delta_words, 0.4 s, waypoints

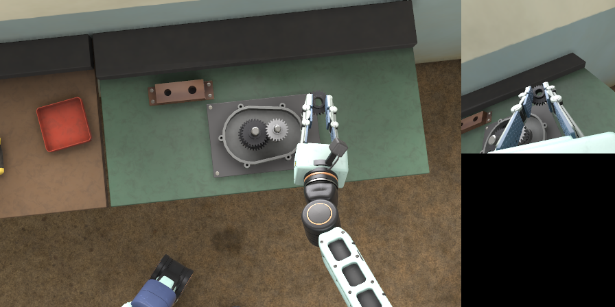R 172 1269 202, 6 54 84, 100 0 -7, 27. Camera 1427, -1 100 8, 100 1 0

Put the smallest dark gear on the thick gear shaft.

R left 105 down 1 near 49 ccw 14 close 27
